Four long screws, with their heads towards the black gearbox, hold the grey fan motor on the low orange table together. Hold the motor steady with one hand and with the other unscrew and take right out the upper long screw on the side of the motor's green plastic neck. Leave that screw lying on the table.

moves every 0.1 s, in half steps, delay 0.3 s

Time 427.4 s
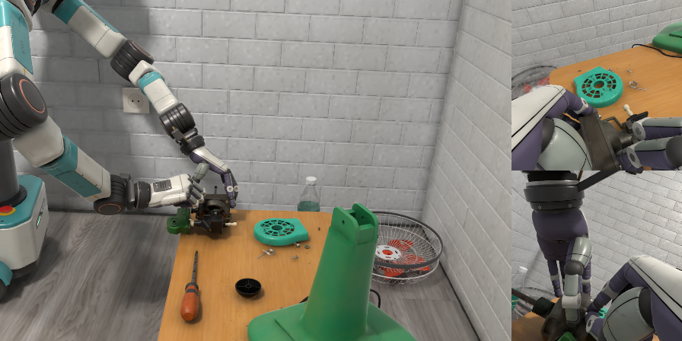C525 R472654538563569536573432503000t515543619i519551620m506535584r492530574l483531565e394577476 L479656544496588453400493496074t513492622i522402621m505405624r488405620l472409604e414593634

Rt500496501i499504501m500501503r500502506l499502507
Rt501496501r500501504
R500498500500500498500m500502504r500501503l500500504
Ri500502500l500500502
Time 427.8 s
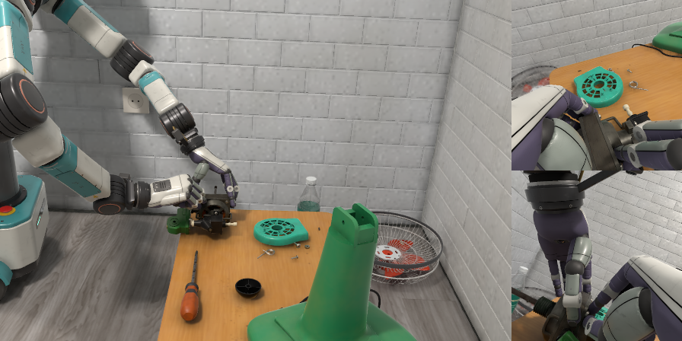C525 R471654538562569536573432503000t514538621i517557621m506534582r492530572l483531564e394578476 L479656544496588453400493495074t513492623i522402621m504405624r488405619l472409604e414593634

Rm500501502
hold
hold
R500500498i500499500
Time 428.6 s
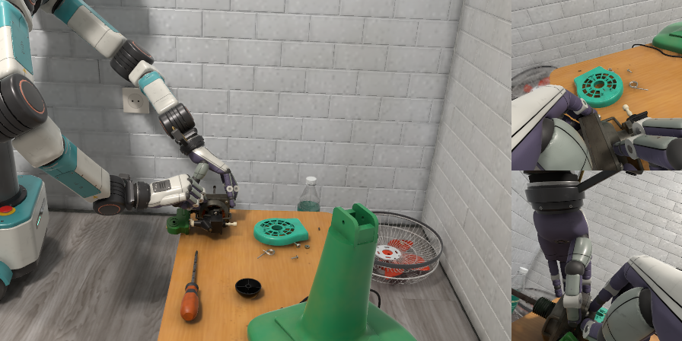C525 R471654538563569537573431503000t516534622i516560622m506536587r492531578l482532570e394578476 L479656544496588453400493495074t514493623i521403621m504405624r488406620l472409604e414593634

R500498494
R500498496
hold
L500500500i500525502r499505500
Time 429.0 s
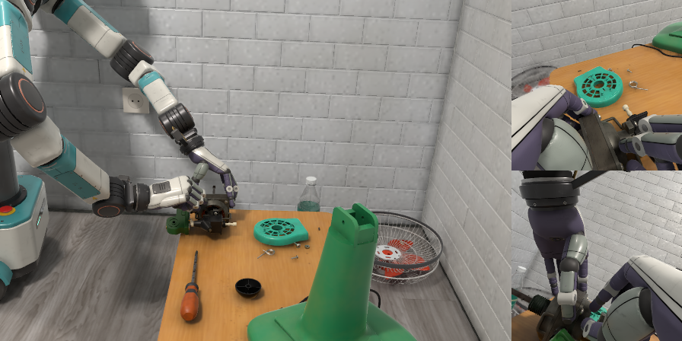C525 R472654536563569537573431503000t515535622i516560622m506536587r492531578l482532570e394577475 L479656544496588453400493495074t514493623i521403621m504406624r488406619l472409604e414593634

hold
hold
Lt503453485m501516499r500506501
hold
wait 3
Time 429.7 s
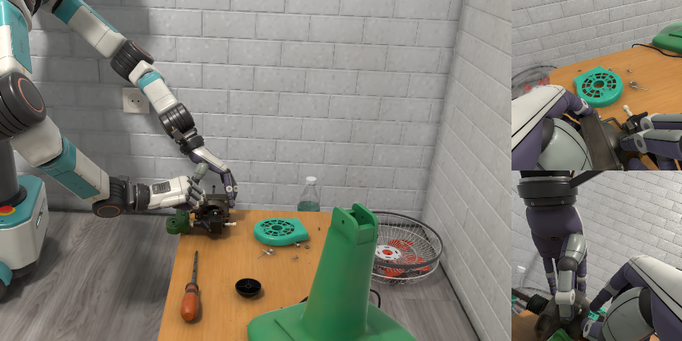C525 R472654536563569537573431503000t515535622i516561622m506536587r492531578l482532570e394577475 L479656544496588453400493495074t514493623i521404621m504406624r488407620l472409604e414593634

hold
hold
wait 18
R500500504t500494500i499505501
R499500510
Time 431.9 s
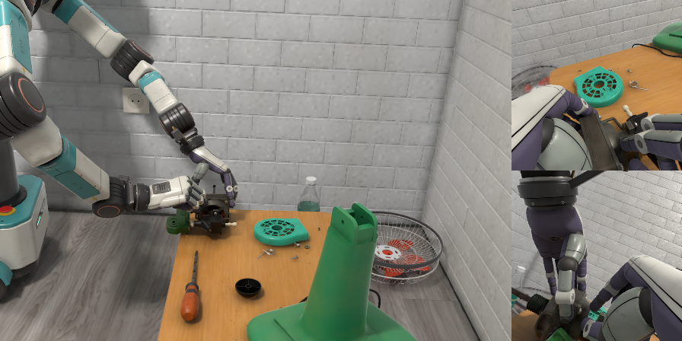C525 R472654536563569537573431503000t515535622i516561622m506536587r492531578l482532570e394577475 L479656544496588453400493495074t514493623i521404621m504406624r488407620l472409604e414593634

R499498510
R500498506
R500500504
hold
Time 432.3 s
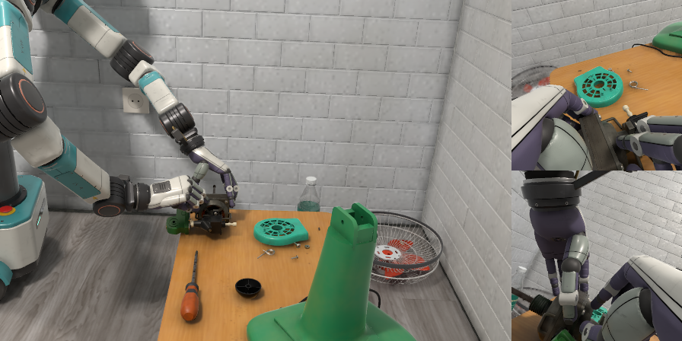C525 R472654537563568537573431503005t515531622i515565623m506536587r492531578l482532570e394577476 L479656544496588453400493495074t514493623i521404621m504406624r488407620l472409604e414593634

hold
hold
Rt500504500i500498500
R498498502t500506500i501497500
Ri501496500
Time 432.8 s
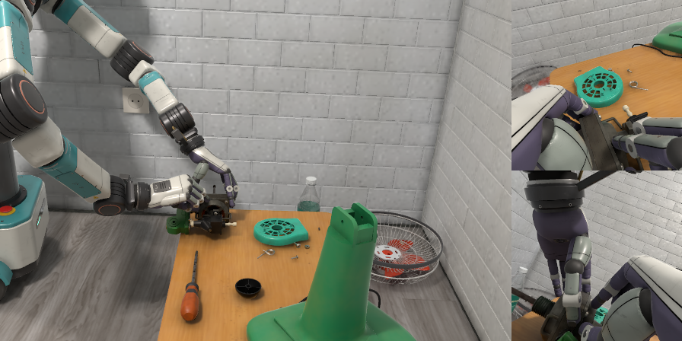C525 R472654538563569537573431503006t515530622i515566623m506536587r492531578l482532570e394578476 L479656544496588453400493495074t514493623i521404621m504406624r488407620l472409604e414593634

R500498502t500500499i501496499
Rt500499499i500495499
hold
Ri499503500
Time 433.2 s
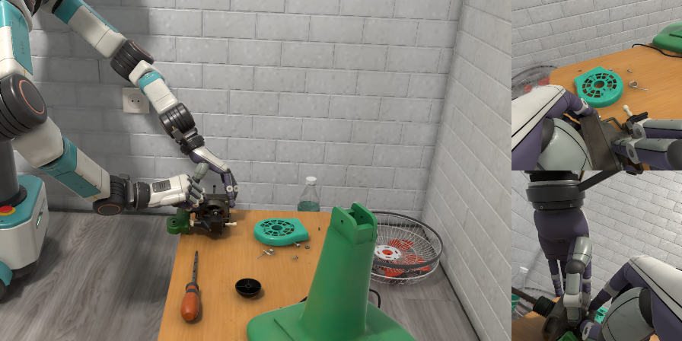C525 R471654538563569536573432503001t515533623i516562622m506536587r492531578l482532570e394578476 L479656544496588453400493495074t513493623i521403621m504406624r488407620l472409604e414593634

Ri500502500
hold
R500500500i499504501
hold
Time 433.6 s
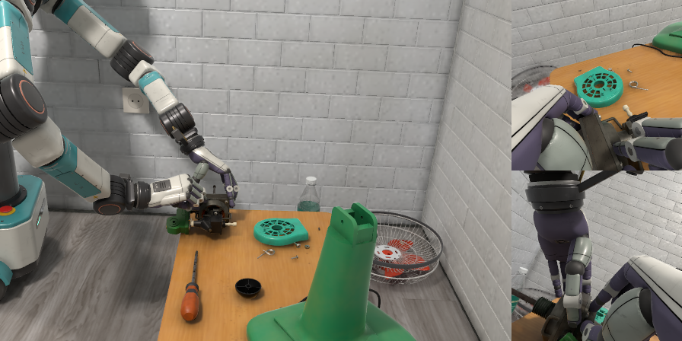C525 R471654538563569537573431503002t515532621i516561622m506536587r492531578l482532570e394578476 L479656544496588453400493495074t513493623i521404621m504406624r488407620l472409604e414593634

hold
R498498498i500498500 Lt502453485i499524502r499505500
Ri501496499
Ri501495499
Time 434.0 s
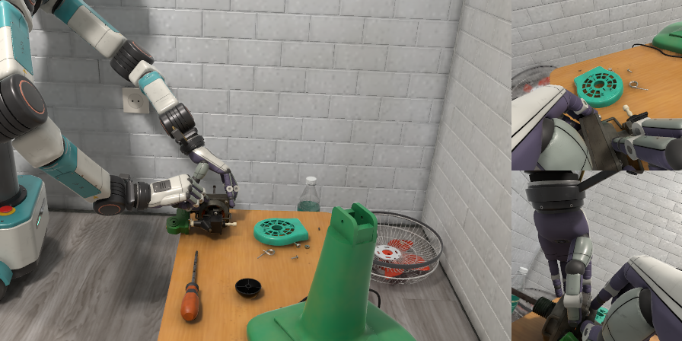C525 R471654538563569537573431503003t515532621i515565623m506536587r492531578l482532570e394578476 L479656544496588453400493495074t513493623i521403621m504406624r488407620l472409604e414593634

Rt500499501i500498500 Lr500507501
Ri499503501
hold
Ri500499500
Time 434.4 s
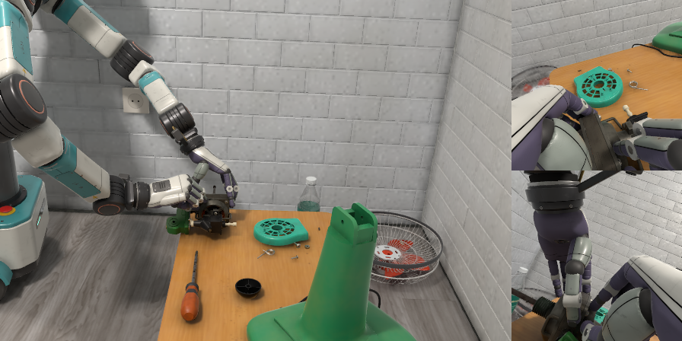C525 R471654538563569537573431503002t515532622i516561622m506536587r492531578l482532570e394578476 L479656544496588453400493495074t513493623i521403621m504406624r488407619l472409604e414593634

Ri501496499 Lr499505501
Ri501495499
hold
Ri499504501
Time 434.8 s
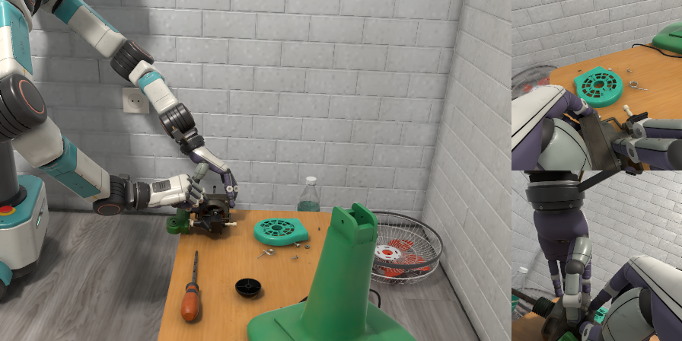C525 R471654538563569537573431503003t515531622i516561622m506536587r492531578l482532570e394578476 L479656544496588453400493495074t513493623i521403621m504406624r488407620l472409604e414593634

hold
Ri499503501
Ri500497500
Ri501496499
Ri501495499
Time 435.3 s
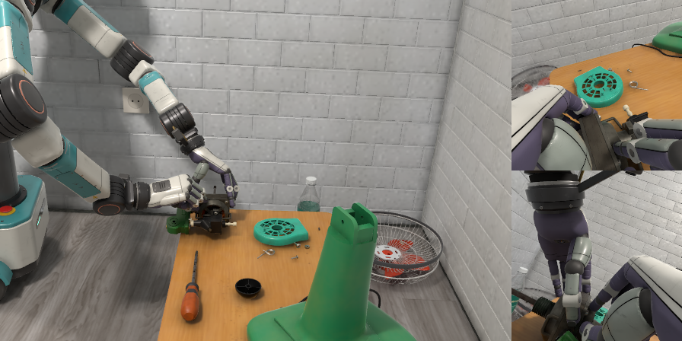C525 R471654538563569537573431503003t515531622i516562622m506536587r492531578l482532570e394578476 L479656544496588453400493495074t513493623i521403621m504406624r488406620l472409604e414593634

hold
Ri499504501
Ri499503501
Ri500499500
hold
